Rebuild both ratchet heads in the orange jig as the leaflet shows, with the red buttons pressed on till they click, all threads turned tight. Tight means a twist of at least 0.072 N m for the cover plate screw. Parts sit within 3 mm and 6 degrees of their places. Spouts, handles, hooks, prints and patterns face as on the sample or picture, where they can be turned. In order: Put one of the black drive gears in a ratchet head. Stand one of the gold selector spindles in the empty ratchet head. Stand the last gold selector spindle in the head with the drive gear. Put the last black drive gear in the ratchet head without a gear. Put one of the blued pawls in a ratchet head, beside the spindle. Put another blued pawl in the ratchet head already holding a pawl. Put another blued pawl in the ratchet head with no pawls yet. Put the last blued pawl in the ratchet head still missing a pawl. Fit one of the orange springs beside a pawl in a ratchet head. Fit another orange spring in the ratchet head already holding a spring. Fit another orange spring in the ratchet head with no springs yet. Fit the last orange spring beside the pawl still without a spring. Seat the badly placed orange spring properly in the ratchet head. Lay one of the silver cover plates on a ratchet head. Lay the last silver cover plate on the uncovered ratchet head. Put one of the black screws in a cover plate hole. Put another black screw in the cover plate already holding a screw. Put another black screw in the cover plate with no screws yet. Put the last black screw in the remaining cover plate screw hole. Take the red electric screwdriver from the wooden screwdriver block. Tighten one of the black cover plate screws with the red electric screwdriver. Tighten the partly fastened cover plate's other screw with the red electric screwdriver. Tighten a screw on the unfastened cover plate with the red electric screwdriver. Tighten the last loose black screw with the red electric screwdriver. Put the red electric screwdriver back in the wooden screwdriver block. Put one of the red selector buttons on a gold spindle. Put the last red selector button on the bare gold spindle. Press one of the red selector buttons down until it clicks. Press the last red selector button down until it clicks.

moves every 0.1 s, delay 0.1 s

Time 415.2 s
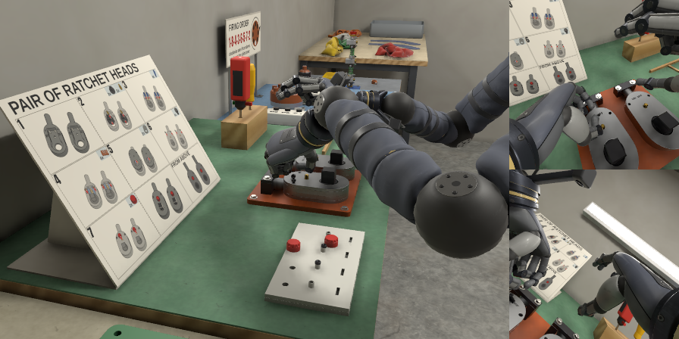C521 R520566506413548506451413489087t515496624i523597625m506597625r490540566l479539560e629591560 L519590482519586547593500462007t517468606i518437608m506457574r490460566l478461560e556559373

L500507499
L500506500
L500506500
L500504500
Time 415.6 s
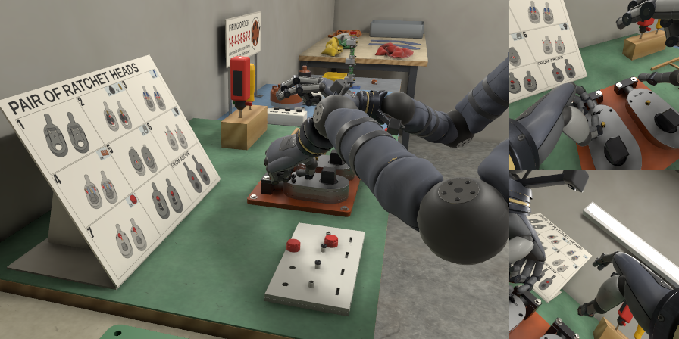C521 R520566506413548506451413489087t515496624i523597625m506597625r490540566l479539560e629591560 L519592482519586547593500462007t517468606i518437608m506457574r490460566l478461560e556560373

L500503500
hold
hold
Lt500497500i500504500
Lt500496500i500505500
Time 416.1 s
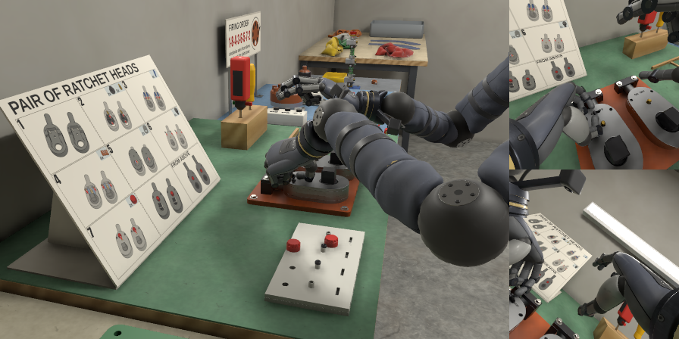C521 R520566506413548506451413489087t515496624i523597625m506597625r490540566l479539560e629591560 L519593482519586547593500462006t517468606i518437608m506457574r490460566l478461560e556561373

Lt500496500
Li501505500
Lt500498500i501505500
Li501505500
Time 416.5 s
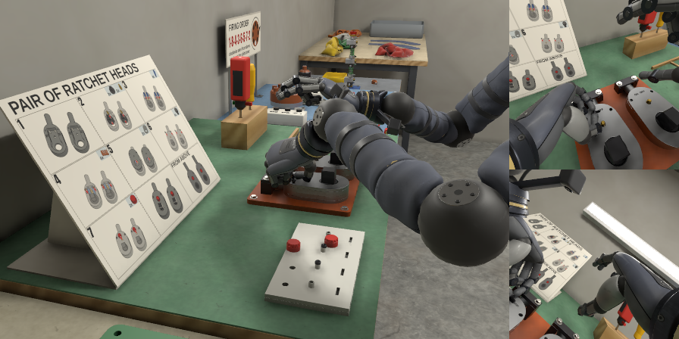C521 R520566506413548506451413489087t515496624i523597625m506597625r490540566l479539560e629591560 L519593482519586547593500462000t517464606i519443608m506457574r490460566l478461560e556561373

Lt500501499i500501499
Lt501499498i500502498m500500498r500500498l501500498
Lt501498498m500500497r500500497
Lt501496498i501503498m500500497l501500497
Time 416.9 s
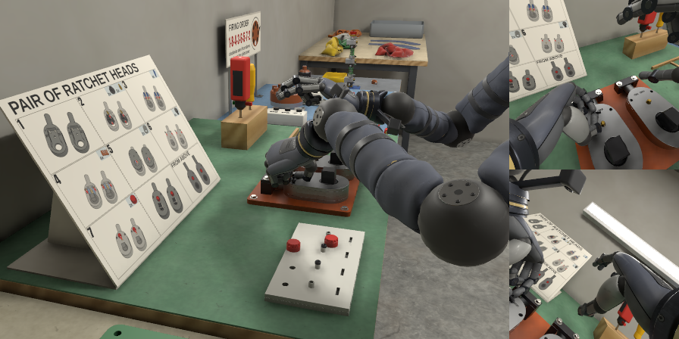C521 R520566506413548506451413489087t515496624i523597625m506597625r490540566l479539560e629591560 L519593482519586547593500462000t518465606i519445607m506456572r490460564l479461558e556561373

Lt500496499m500500497r500500497
Lm500500497r500500497l501500497
Lm500500497
Li500504499m500500497r500500497l500500498
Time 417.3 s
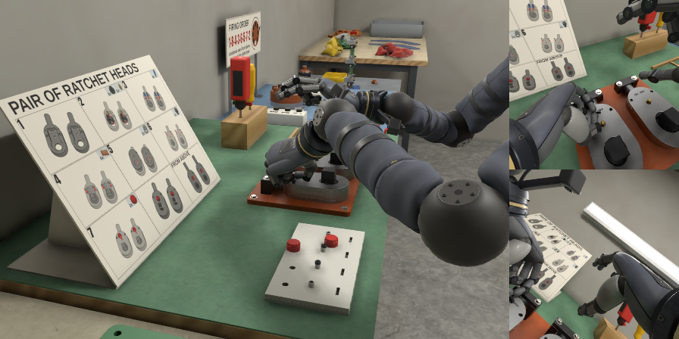C521 R520566506413548506451413489087t515496624i523597625m506597625r490540566l479539560e629591560 L519593482519586547593500462000t517464606i520445608m506456569r490460561l479461555e556561373

Lm500500497l500500498
hold
Lm500499498r500499498l500499498
hold
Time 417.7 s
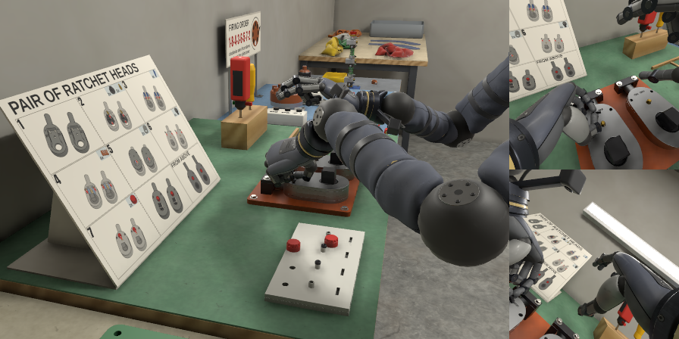C521 R520566506413548506451413489087t515496624i523597625m506597625r490540566l479539560e629591560 L519593482519586547593500462000t517464606i519445608m506456566r490460559l479461554e556561373

Lt500498499i500503498r500498499
Li500502498m500500501r500499501l500499501
Lm500501502l500500502
L500499500t501498499r500500502
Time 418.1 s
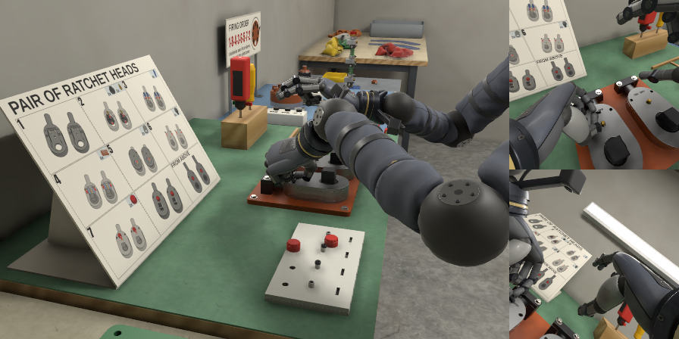C521 R520566506413548506451413489087t515496624i523597625m506597625r490540566l479539560e629591560 L519593482519586547593500462000t517464606i519445608m506456566r490458559l478459553e556561373

L501496500m500500502
L501494500
L500494500
L500495500
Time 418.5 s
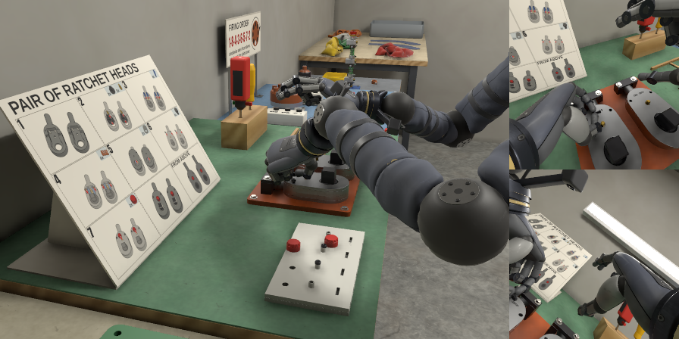C521 R520566506413548506451413489087t515496624i523597625m506597625r490540566l479539560e629591560 L519591482519586547593500462000t518464606i519445608m506456567r490458560l478460554e556560373

L500496500
L500497500
hold
hold
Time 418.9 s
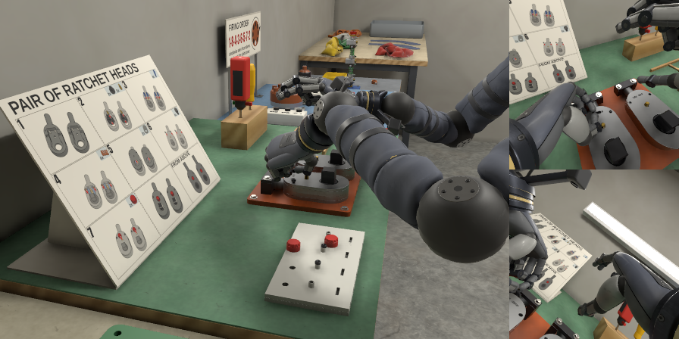C521 R520566506413548506451413489087t515496624i523597625m506597625r490540566l479539560e629591560 L519590482519586547593500462000t518464606i519445608m506456568r490458560l478460554e556559373

hold
R500496500 L500498500e498496499
R500490500 L500496500
R500479500501500500500 L500492500
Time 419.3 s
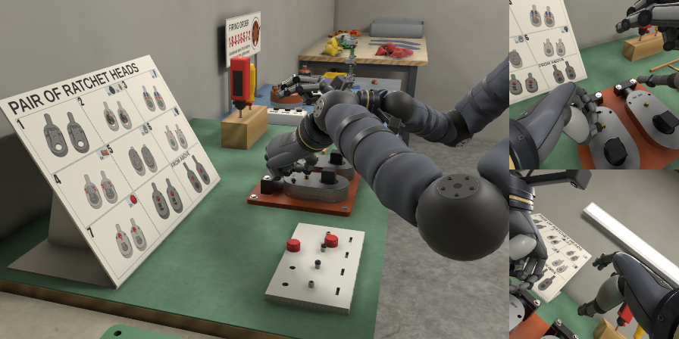C521 R520564506413548506451413489087t515496624i523597625m506597625r490540566l479539560e628590560 L519589482519586547593500462000t518464606i519445608m506456568r490458560l478460554e555558372

R499469499502500501500 L501489500500500501500
R497466497506497503500 L501490501500502502500t500497499
R495470496510495504500 L500495501500504504500i501503499m500500499
R493481496513494506500e489479515 L501498501501507507500
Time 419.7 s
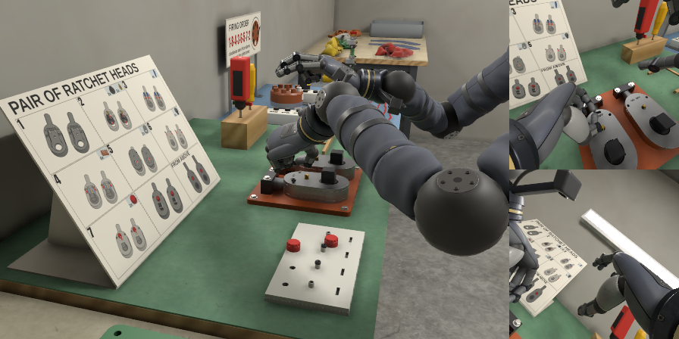C521 R519551505411545507455413480087t515496624i523597625m506597625r490540566l479539560e620583564 L519585482518587546592503460000t518464606i519445608m506456567r490458560l478460554e555557372

R492492495515493507500e495483514 L502500502501510510500r499500499l501500499
R492498495516492507500 L502500502502512512500
R492501495516492507500 L502500503502513513500
R491502495516492507500 L502500502502514514500
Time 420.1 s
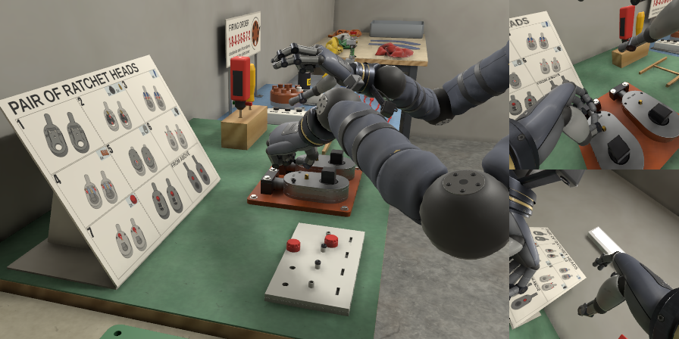C521 R515549503406534506467417455087t515496624i523597625m506597625r490540566l479539560e619577569 L519585483510588546582519445000t518464606i519445608m506456567r490459559l479460554e556557370

R491502494516491507500 L502500502502514514500
R491500495516492508500 L502500502502513513500
R492501495515492507500 L502500502502513513500
R492501495515492507500 L502500502502513513500
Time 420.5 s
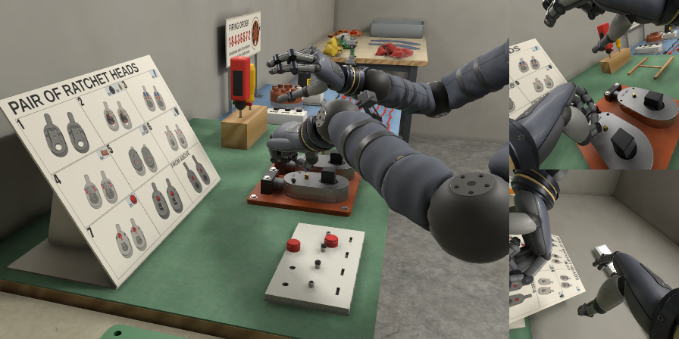C521 R511549500403522501483427434087t515496624i523597625m506597625r490540566l479539560e617573572 L520585484502588547563535431000t518464606i519445608m506456567r490459559l479460554e557556367

R491501495516492507500 L502500502502513513500
R491501495516492507500 L502500502502513513500
R491501496516492507500 L502500502501513513500
R491501496516492507500 L502500502501514513500
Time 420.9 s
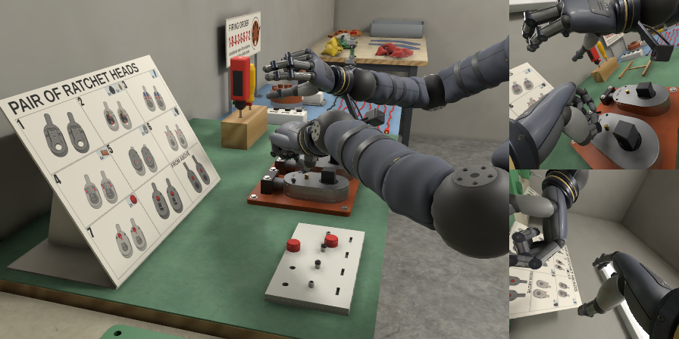C521 R507549498401512494498445417087t515496624i523597625m506597625r490540566l479539560e614569573 L520585485494587549541547422000t518464606i519445608m506456567r490459559l479460554e557553366

R491501496516492507500 L502500502502514513500
R491501495516492507500 L502500502502513513500
R491500495516492507500 L502501502502513514500
R491500495515492507500 L502501502502513514500
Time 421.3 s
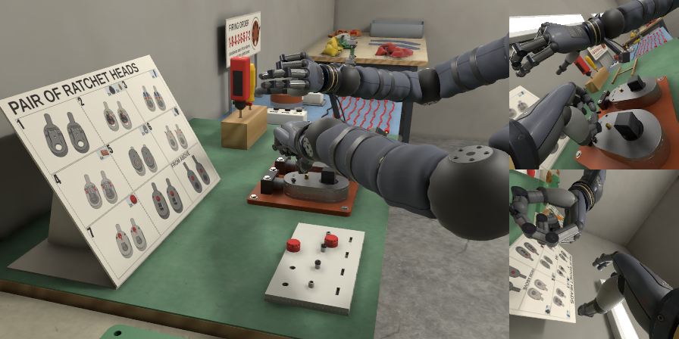C521 R503549496401504484514467407087t515496624i523597625m506597625r490540566l479539560e610565572 L521585486487583554515555418000t518464606i519445608m506456567r490459559l479460554e556550366

R491500496515492507500 L502501502502514513500i500503498
R490500496516492507500 L502500502502514513500m500500499
R490500496516492507500 L502500502502514514500r500499499
R491500496516493507500 L502500502501514514500l500499499
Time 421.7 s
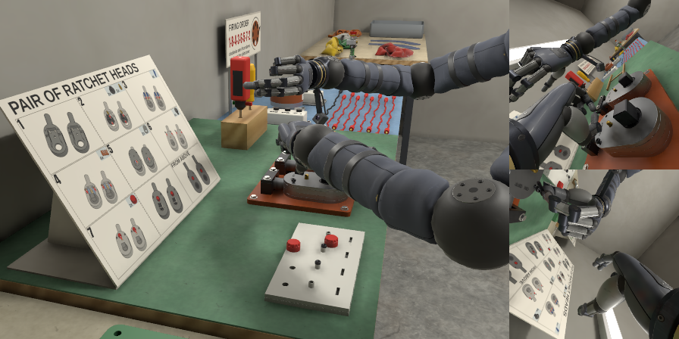C521 R498549493404498471529495404087t515496624i523597625m506597625r490540566l479539560e605561570 L521585487482578560483557420000t518464606i519445608m507456566r490458559l479460553e559560368

R491500495516493507500 L502501502501513514500t500496498i501504498m500500499
R491500495516492507500 L502501503502513514500
R491500496516492507500 L501501502502513513500t500497498i500503498e499508509
R490500495516492507500 L501500502502513513500t500498499i500502499m500500501l500500501
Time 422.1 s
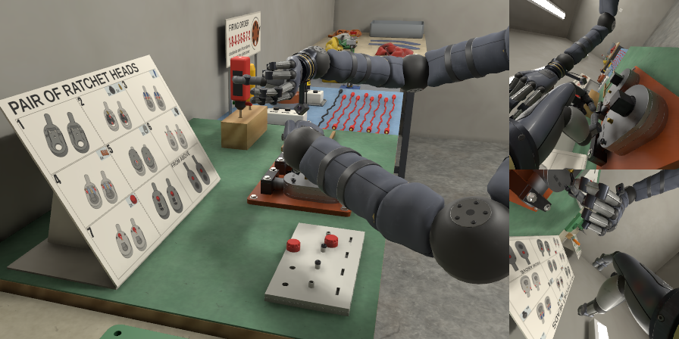C521 R495549491409496460539521410087t515496624i523597625m506597625r490540566l479539560e599555567 L522585488479572566457553427000t518464606i519445608m507456565r490458558l478459553e559566372

R490500496516492507500 L501500502501514513500r500501501l501501501
R490499495516492507500 L502501502501514513500m500500502
R490499496516493507500 L501501501502513514500r500501502l501501501
R491499495516493506500 L501501502502513514500
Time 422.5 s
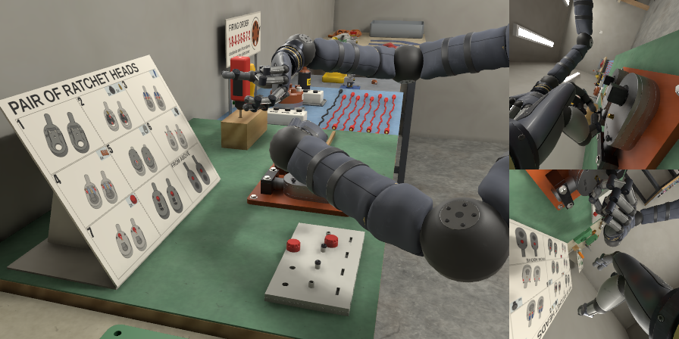C521 R490549488414498449545546423087t515496624i523597625m506597625r490540566l479539560e592548563 L522586489478566572434544439000t518464606i519445608m507456567r490459560l479460554e559568376

R491499495516493506500 L501500502501513513500
R490499495516492507500 L501500502501513513500
R490500496516492507500 L500501502501513513500
R490500495516493507500 L501500502501513513500
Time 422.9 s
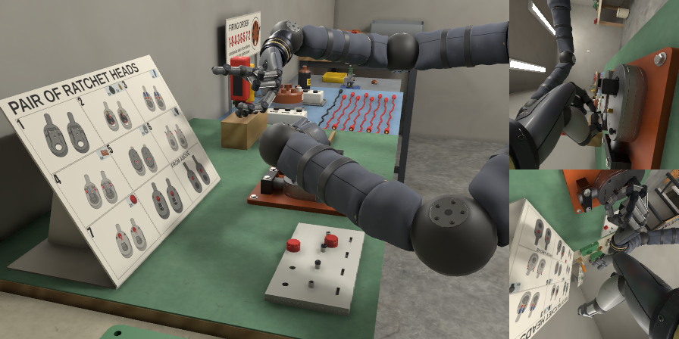C521 R487549486420502440547565440087t515496624i523597625m506597625r490540566l479539560e586541557 L523586490480561576418532453000t518464606i519445608m507456567r490459560l479460554e557569381

R491501495516493507500 L501500502502513513500e493494510
R491508495516492507500 L501500502502513513500
R491518495516492507500 L501501501501513512500
R491531496513494506500 L500502501501510510500
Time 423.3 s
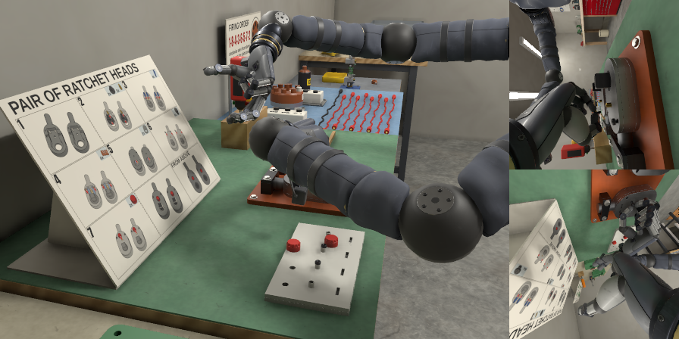C521 R483553484427509432545581463087t515496624i523597625m506597625r490540566l479539560e582535549 L523585491484556581406516471000t518464606i519445608m507456567r490459560l479460554e554567386

R493540497510496505500 L500502502501507507500
R497542498506497502500 L500501501500504504500
R499536499503499501500 L500502500
R500525500
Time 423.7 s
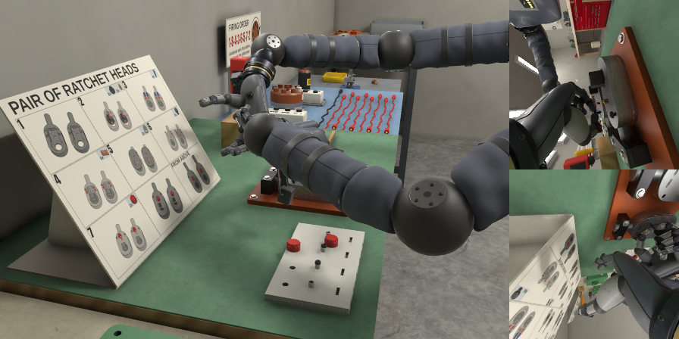C521 R481570483430513430542587474087t515496624i523597625m506597625r490540566l479539560e580541545 L523586491486554583403509478000t518464606i519445608m507456567r490459560l479460554e553566387

R500514501 L501500500500500500500
hold
R500501500 L500500500
hold
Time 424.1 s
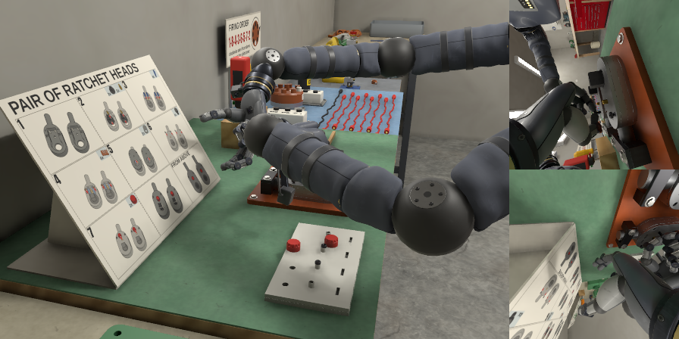C521 R481574483430513430542587474087t515496624i523597625m506597625r490540566l479539560e581543544 L523587491486554583403509478000t518464606i519445608m507456567r490459560l479460554e553566387

hold
L500500500500498500500
L501501500500496500500
L501502500500494500500
L500502500500492500500
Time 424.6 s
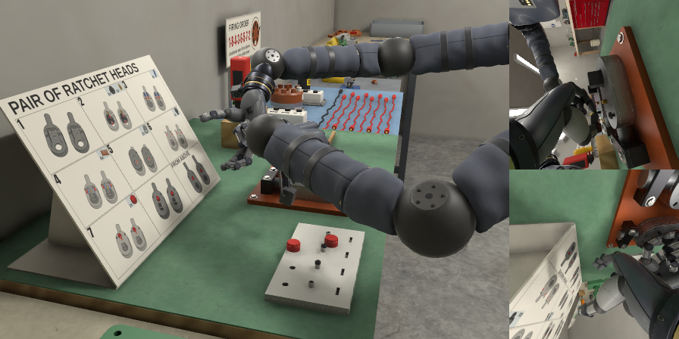C521 R481574483430513430542587474087t515496624i523597625m506597625r490540566l479539560e581543544 L523587491482554582404509473000t518464606i519445608m507456567r490459560l479460554e554567386

L500502500500491500500
L500502500500491500500
L500503499500491500500
L501503499500492500500
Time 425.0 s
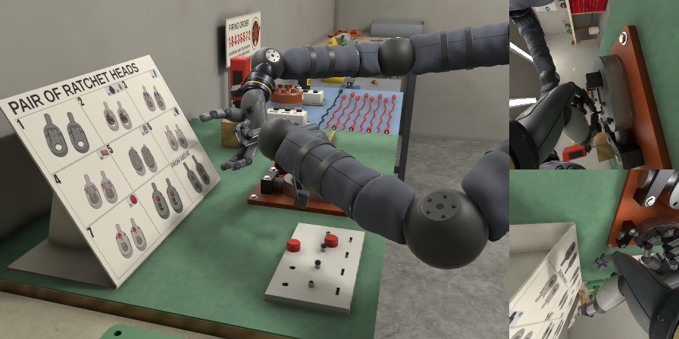C521 R481574483430513430542587474087t515496624i523597625m506597625r490540566l479539560e581543544 L523588491472554579408509462000t518464606i519445608m507456567r490459560l479460554e557569381

L501502500501493500500
L500501500501495501500
hold
hold
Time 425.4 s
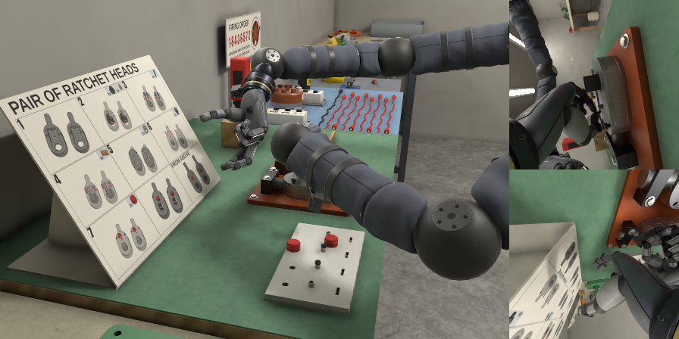C521 R481574483430513430542587474087t515496624i523597625m506597625r490540566l479539560e581543544 L522589491465554577412509453000t518464606i519445608m507456567r490459560l479460554e558569379

hold
hold
L500500501
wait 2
L500500500
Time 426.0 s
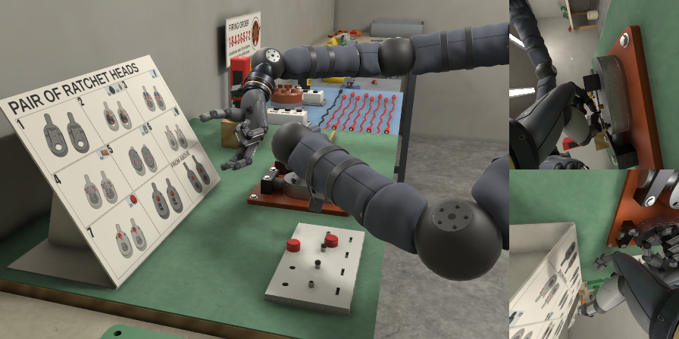C521 R481574483430513430542587474087t515496624i523597625m506597625r490540566l479539560e581543544 L522589491465554577412509454000t518464606i519445608m507456567r490459560l479460554e558569379

L500501500
L500502500
L500503500
hold
L500502500
